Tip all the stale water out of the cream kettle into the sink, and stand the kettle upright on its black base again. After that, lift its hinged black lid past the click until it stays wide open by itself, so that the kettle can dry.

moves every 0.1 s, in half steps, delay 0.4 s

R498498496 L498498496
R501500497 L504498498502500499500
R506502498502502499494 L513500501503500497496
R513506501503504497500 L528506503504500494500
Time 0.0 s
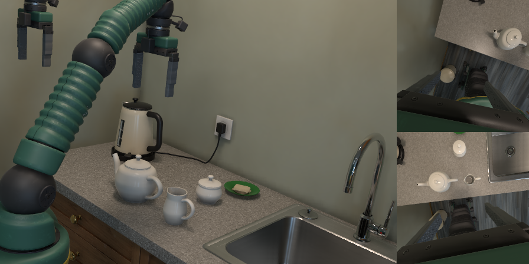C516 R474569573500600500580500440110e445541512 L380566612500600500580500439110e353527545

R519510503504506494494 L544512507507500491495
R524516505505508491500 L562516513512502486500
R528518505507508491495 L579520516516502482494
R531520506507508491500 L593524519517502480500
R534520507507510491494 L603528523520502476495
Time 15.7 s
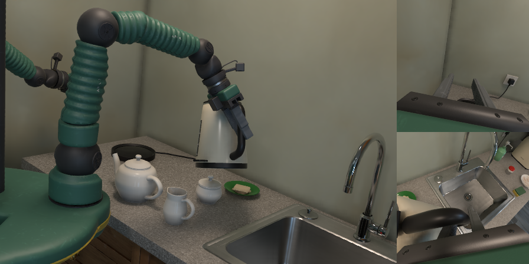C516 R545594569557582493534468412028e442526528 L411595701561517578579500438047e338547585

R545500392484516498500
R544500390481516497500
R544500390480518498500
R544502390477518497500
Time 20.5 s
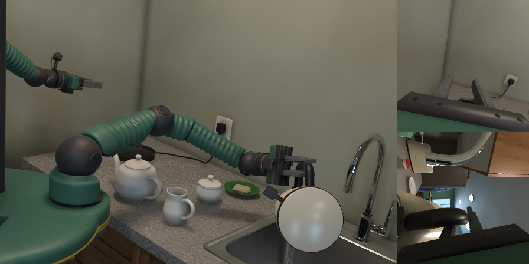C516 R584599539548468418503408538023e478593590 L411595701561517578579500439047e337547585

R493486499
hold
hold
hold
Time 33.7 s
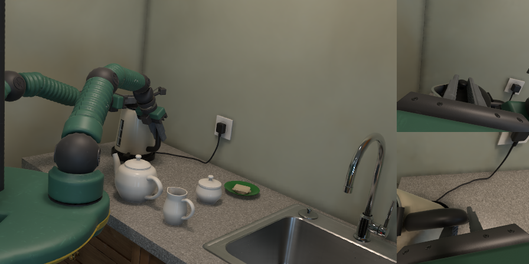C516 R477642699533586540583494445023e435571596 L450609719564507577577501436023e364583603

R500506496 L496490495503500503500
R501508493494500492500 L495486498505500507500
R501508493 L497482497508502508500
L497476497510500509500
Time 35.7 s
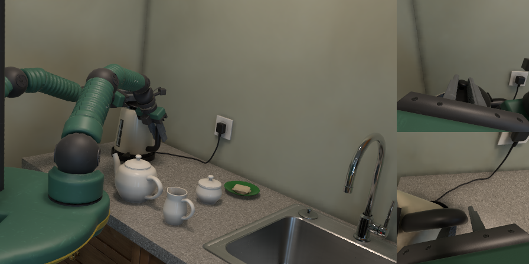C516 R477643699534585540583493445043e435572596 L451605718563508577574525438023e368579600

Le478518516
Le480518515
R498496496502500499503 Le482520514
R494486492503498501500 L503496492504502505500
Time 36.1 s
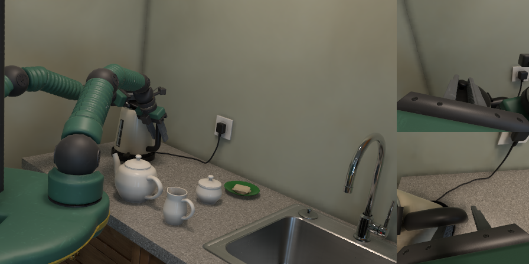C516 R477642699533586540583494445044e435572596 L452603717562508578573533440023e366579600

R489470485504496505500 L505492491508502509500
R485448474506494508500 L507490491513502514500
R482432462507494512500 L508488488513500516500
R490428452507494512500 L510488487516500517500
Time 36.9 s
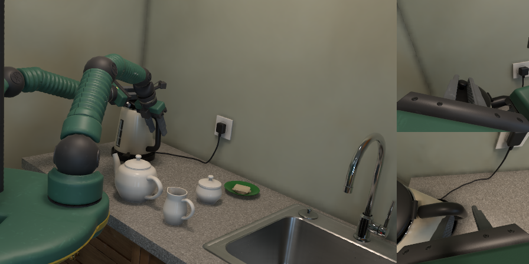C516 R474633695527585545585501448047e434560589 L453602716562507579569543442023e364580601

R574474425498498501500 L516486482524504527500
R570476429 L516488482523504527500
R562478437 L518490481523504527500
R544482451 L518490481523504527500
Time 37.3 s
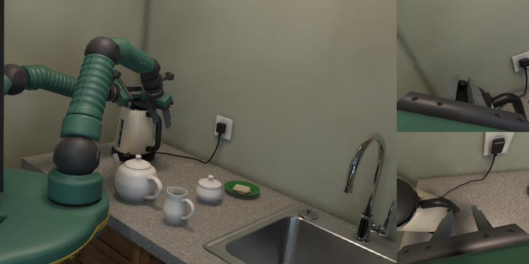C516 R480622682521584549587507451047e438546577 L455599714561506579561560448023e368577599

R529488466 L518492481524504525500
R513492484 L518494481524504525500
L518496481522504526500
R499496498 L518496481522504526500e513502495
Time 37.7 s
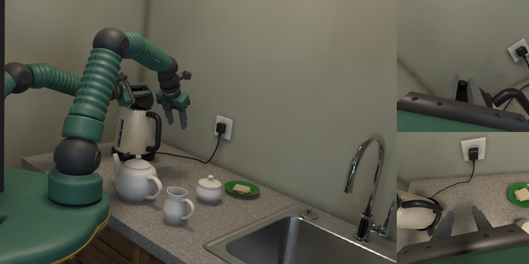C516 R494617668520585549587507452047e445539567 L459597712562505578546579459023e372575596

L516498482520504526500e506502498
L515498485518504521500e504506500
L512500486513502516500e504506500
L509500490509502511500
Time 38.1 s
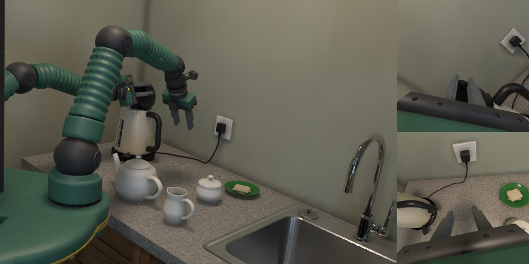C516 R499616664520585549587507452047e446538564 L463596709563504578528592472023e376574593

L505498491505502507500
L502498495502502504500
hold
L498498496
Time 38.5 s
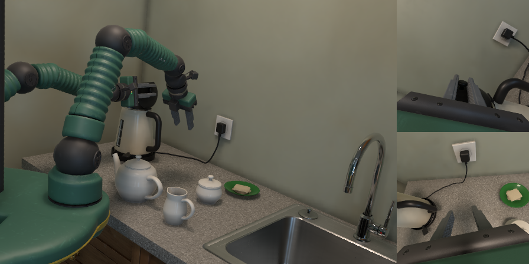C516 R499616663520585549587507452047e446537565 L466596706564504577513598484023e377574592

hold
hold
hold
hold
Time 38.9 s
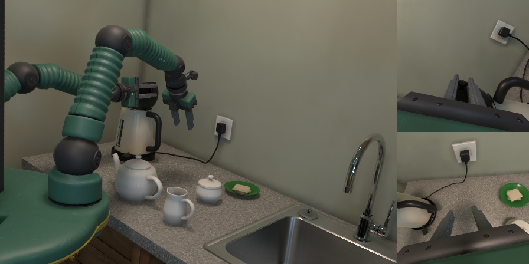C516 R499616663520585549587507452047e446537565 L467596705564504577509599487023e377574592

R500498500
R500500500
hold
hold
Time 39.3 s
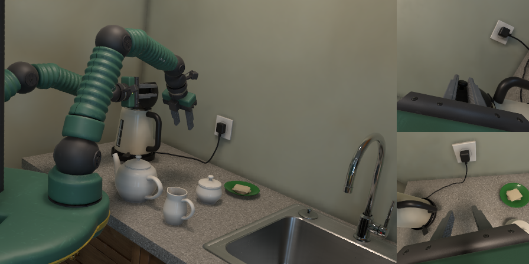C516 R499616664520585549587507452047e446537565 L467596705564504577509599487023e377574592

hold
L498498496500500500519
hold
hold
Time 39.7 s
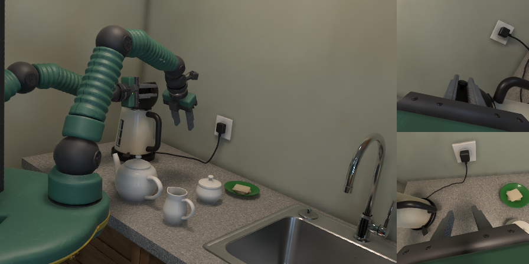C516 R499617664520585549587507452047e446538565 L467596705564504577509599487023e377574592

hold
hold
L492494492
L488494483
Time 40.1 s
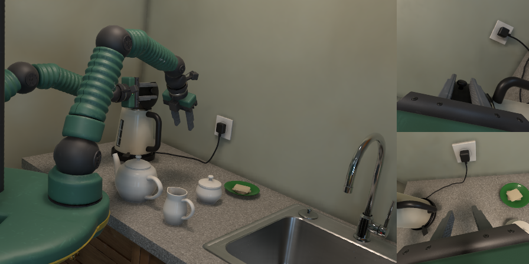C516 R499617664520585549587507452047e446538565 L467597705564505577508599487042e378574592

L481494471
L472492460
L460488452
L449484448
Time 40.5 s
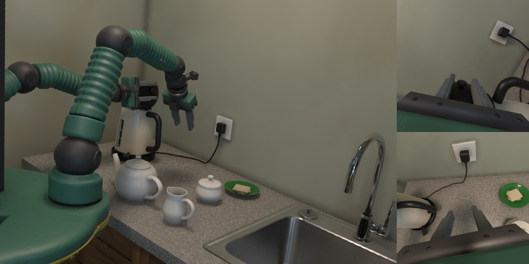C516 R499617664520585549587507452047e446538565 L467596705564505577509599487042e377573592

L440482445e458436472
L437482444e455440471
L441482449e461448469
L451484456
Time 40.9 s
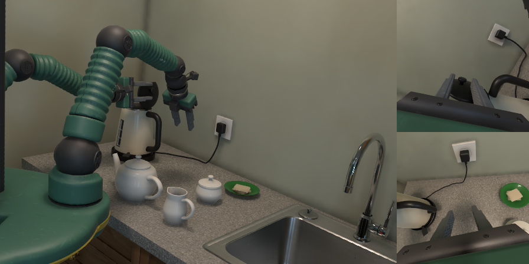C516 R499617664520585549587507452047e446538565 L462595698564504577509599487042e374562587

L465488469
L479492481
L490494491
hold
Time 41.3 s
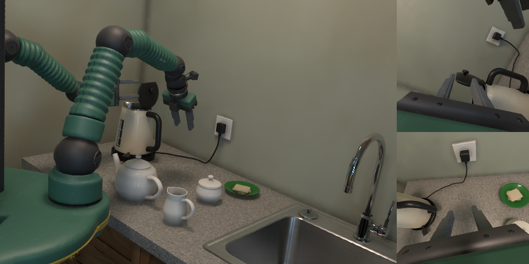C516 R499617664520585549587507452047e446538565 L450592687564504577509599487042e366549580

L497496499
hold
hold
hold
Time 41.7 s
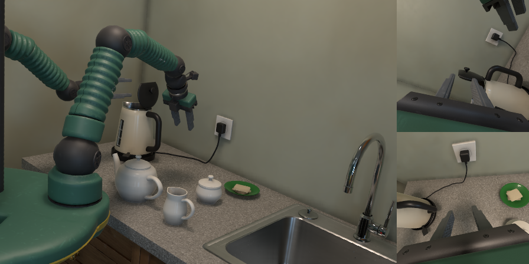C516 R499617664520585549587507452047e446538565 L445591683564505577509599487042e363545577

hold
L497498499
hold
L497496499
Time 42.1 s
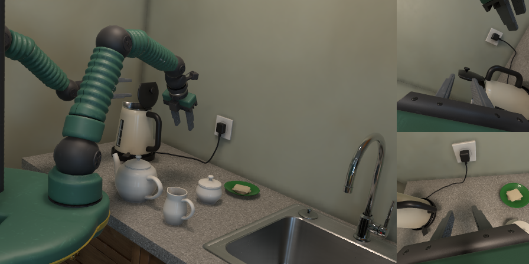C516 R499617664520585549587507452047e446538565 L445591683564505577509599487042e363545577

hold
hold
hold
hold
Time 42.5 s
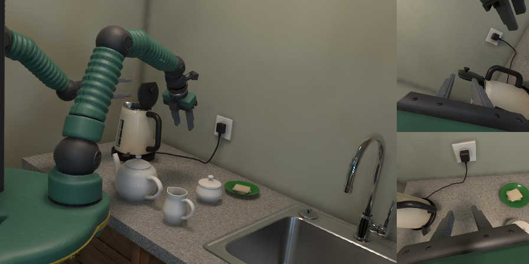C516 R499617664520585549587507452047e446538565 L445591683564505577509599487042e363545577

hold
hold
hold
hold
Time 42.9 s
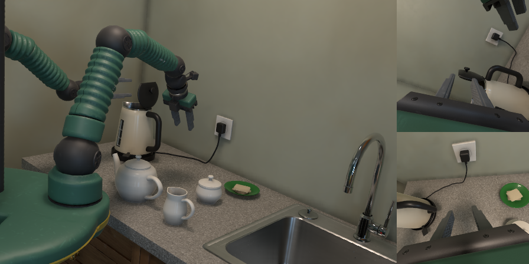C516 R499617664520585549587507452047e446538565 L445591683564505577509599487042e363545577

hold
hold
hold
hold
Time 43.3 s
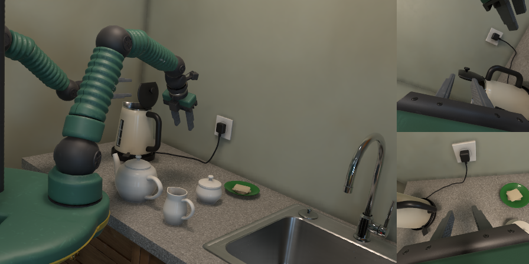C516 R499617664520585549587507452047e446538565 L445591683564505577509599487042e363545577

hold
hold
hold
hold
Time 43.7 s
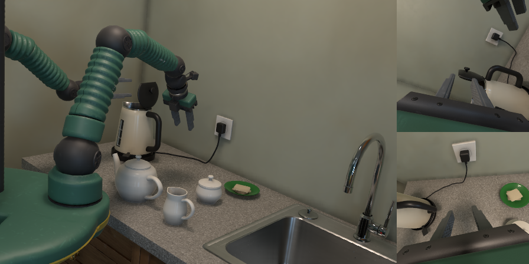C516 R499617664520585549587507452047e446538565 L445591683564505577509599487042e363545577

hold
hold
hold
hold
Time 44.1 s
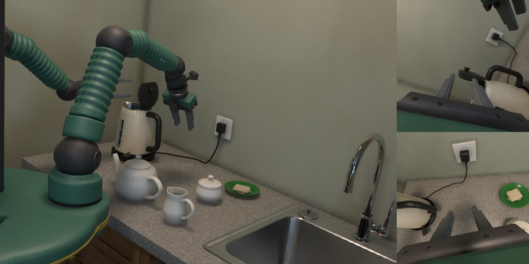C516 R499617664520585549587507452047e446538565 L445591683564505577509599487042e363545577

done
